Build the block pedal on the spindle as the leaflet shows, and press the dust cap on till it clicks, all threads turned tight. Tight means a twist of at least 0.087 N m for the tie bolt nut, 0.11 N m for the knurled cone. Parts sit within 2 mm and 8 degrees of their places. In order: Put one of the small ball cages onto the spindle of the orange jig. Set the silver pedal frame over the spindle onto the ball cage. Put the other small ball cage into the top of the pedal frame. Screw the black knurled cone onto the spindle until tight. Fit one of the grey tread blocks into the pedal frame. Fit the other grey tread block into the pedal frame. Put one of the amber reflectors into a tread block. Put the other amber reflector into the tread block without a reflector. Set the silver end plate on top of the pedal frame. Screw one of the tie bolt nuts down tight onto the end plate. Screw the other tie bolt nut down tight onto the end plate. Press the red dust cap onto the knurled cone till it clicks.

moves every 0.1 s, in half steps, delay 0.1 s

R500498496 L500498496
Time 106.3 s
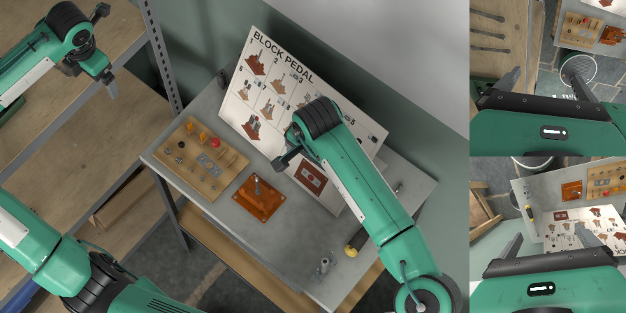C566 R509871408500600500424500565110e552830327 L391868461499600500576501435110e324831399

B505502500
B516505500
B528509500
B534512500
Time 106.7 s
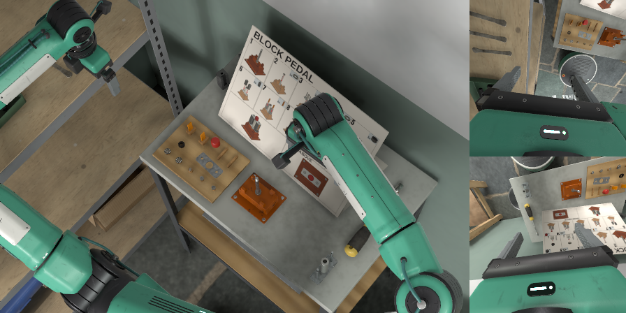C566 R510871411501600500424500565110e553830330 L392867464500600500576501435110e325831402

B530511500
B518506500
hold
hold
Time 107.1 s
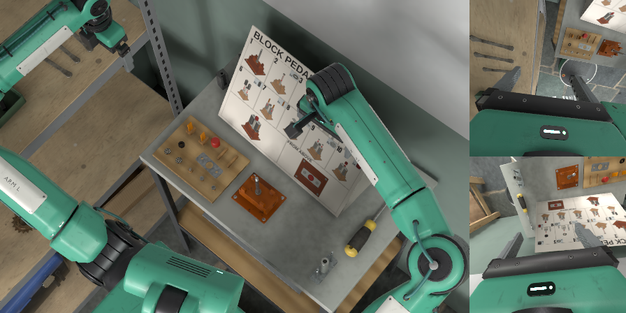C566 R515872425500600499424501565110e558830342 L397869478499600499576500435110e330831414

hold
hold
hold
hold
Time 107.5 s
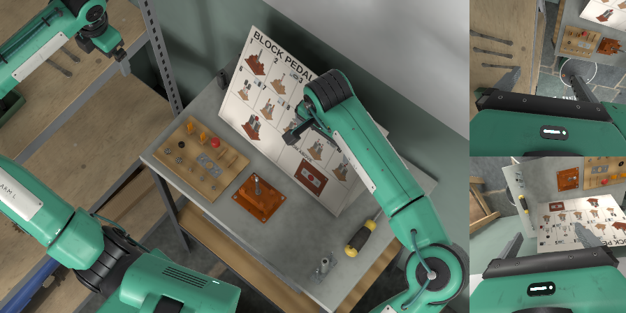C566 R515871422500600500424501565110e558830341 L396868475499600500576500435110e330831413

hold
hold
hold
R502500497500500500460 L501500498500500500460
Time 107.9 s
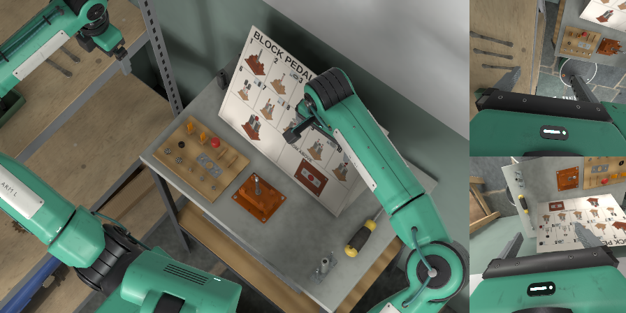C566 R515871422501600500424500565110e558830341 L396867475499600500576501435110e330831413

R502508492500500500460 L504512498497498501460
R504516479500500500460 L508524491497494501460
R504530458500500500460 L513546482495490501460
R507542441500500500465 L519568476490486501463
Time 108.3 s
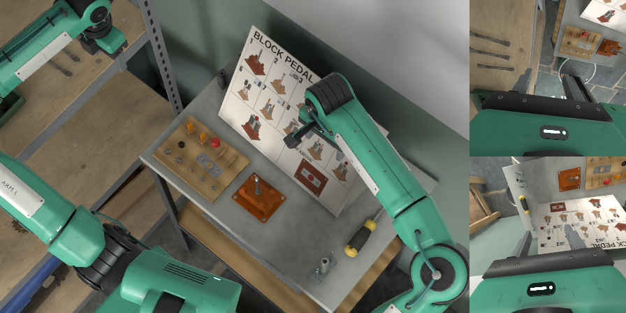C566 R515874420501600500424501565070e560831340 L398872474499600498578500437054e330832414

R509554431 L523584474489484503500
R510560426 L524592475488482504500
R511562425e545522453 L525594473485480505500e514512527
R512562423e541520452 L525594473486480503500e516512531
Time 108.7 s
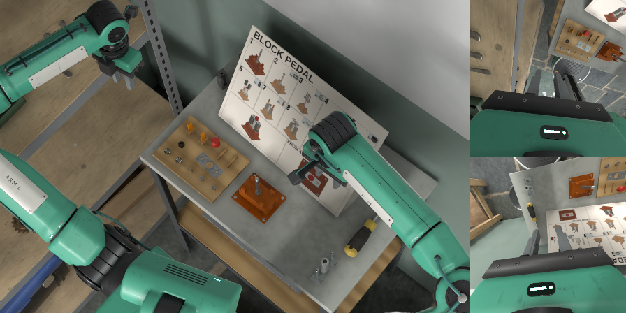C566 R517887405501600500424501565035e570835331 L403891470497599489586497448027e330836418

R510562422e540524454 L524594472488482504500
R509562424e537526455 L524594472487482506500
R509562424499500502500e535528454 L525594473487480506500
R510560426 L525594473488480504500
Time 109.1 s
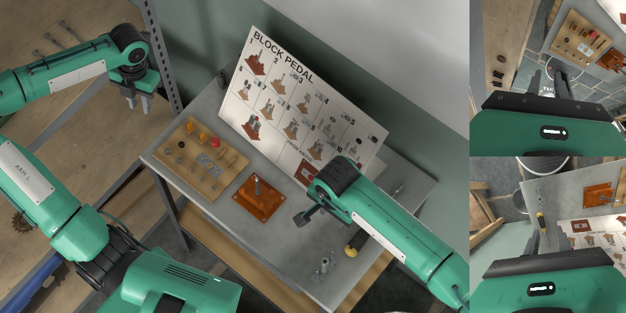C566 R519901389501600500424501565035e578839320 L408913464495597478592496462027e334839425

R509554431 L525594473489482507500
R506548440 L525592473489482507500
R507540453 L522584476490484505500
R505532465 L520576479491486504500
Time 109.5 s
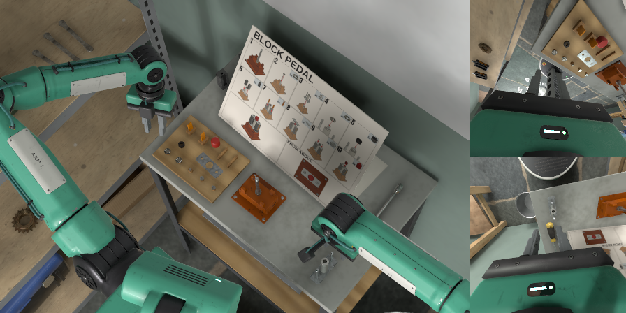C566 R521913375501600500424500565035e585845311 L414934459493594468597499476027e342844435

R501524479 L514560485493490503500
R501516491 L506548490496494502500
R500506496 L503532495
L502516497
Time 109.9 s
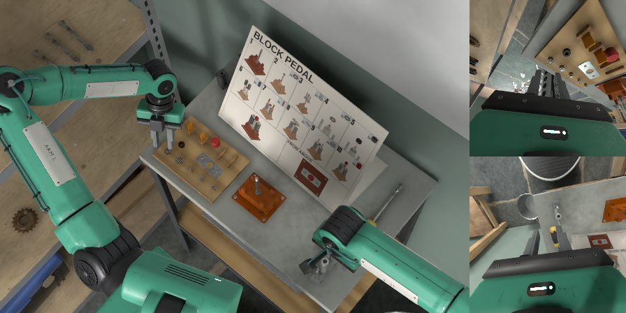C566 R521918372501600500424501565035e587849308 L416947456493593463598500482027e348847442

L499504497
L499500497
hold
hold
hold
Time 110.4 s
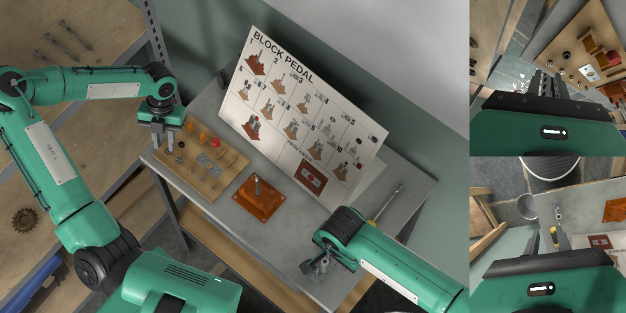C566 R521918372501600500424501565035e587849308 L416949456493593463598500482027e349848443

hold
L500496496
R500498496 L500494496
hold
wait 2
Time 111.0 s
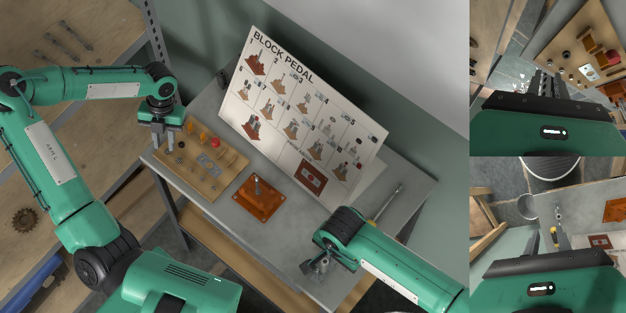C566 R521918372501600500424501565035e587849308 L417948456493593463598500482027e349848442

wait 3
L501510498
L502522501501502498500
L502530501
L502530501
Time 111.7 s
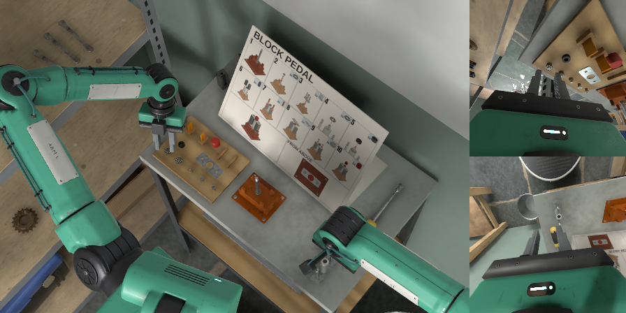C566 R521918372501600500424501565035e587849308 L417952457493593463598499481027e350849443

L501522498
L501510498
L501502498503500499500
hold
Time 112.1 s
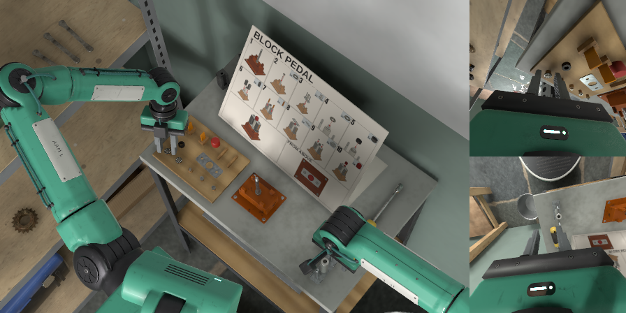C566 R521918372501600500424501565035e587849308 L417956457493593464598499481027e352851445

hold
hold
L499498497500500500473
hold
hold
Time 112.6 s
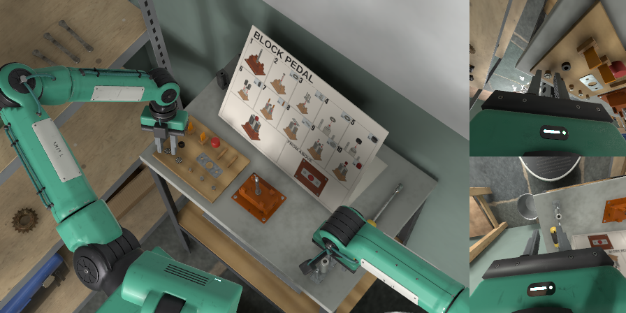C566 R521918372501600500424501565035e587849308 L417957457494593464598499481015e352851445

hold
L499490497
L500480496
L512466491500494500500
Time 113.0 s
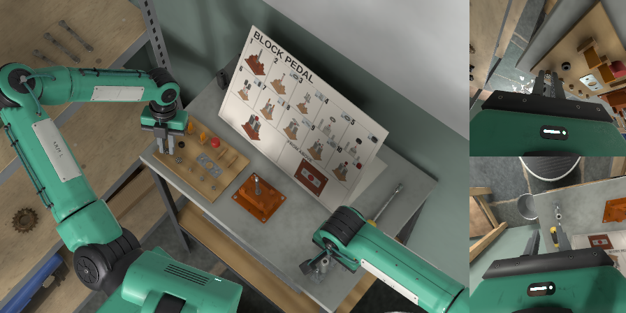C566 R521918372501600500424501565035e587849308 L417956457494593464598499481015e352850445

L529454483502484501500e508474495
L544452473504476500500e516464496
L555456468504472500500e520466498
L558462465503470499500e526470499
